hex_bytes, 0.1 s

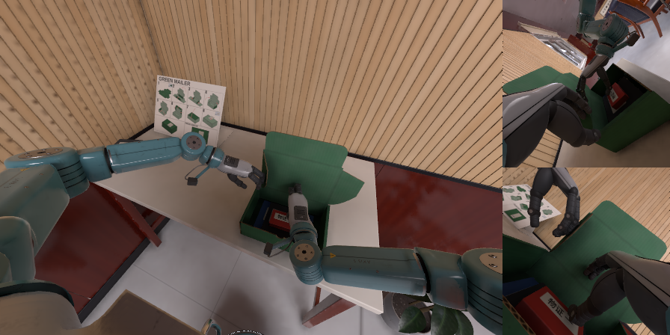R 132 499 350, 8 76 65, 10 -65 75, 66, tips 16 8 122, 21 88 125, 4 89 125. L 0 459 393, 38 92 11, -91 35 23, 34, tips 15 -22 124, 21 -70 125, 4 -70 125. Base. Head 22 44. Camera 1364, 0 69 72, 100 0 0

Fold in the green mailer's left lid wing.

80080080080080080028980180D7FF8008008008008008007C67828357F27E780FA39800800800800800800800800800800800800800800
